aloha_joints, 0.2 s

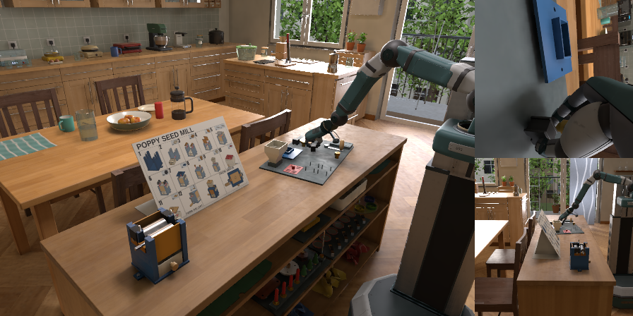R joints 102 67 85 -17 -51, -100 -650 836, -52 -19 -83, 44 -90 -7, 8, tips 15 31 124, 16 65 125, 7 44 72. Torso joints 739. Base. Camera 1320 77 1474, -69 -60 -42, -66 75 1
[1.787, 1.169, 1.484, -0.302, -0.891, 0.08, 0.015, 0.031, 0.124, 0.016, 0.065, 0.125, 0.007, 0.044, 0.072, 0.739, 0.000, 0.000, 0.000]

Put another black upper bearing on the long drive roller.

[1.786, 1.132, 1.508, -0.289, -0.891, 0.00, 0.016, 0.041, 0.121, 0.017, 0.055, 0.123, 0.007, 0.044, 0.069, 0.739, 0.000, 0.000, 0.000]
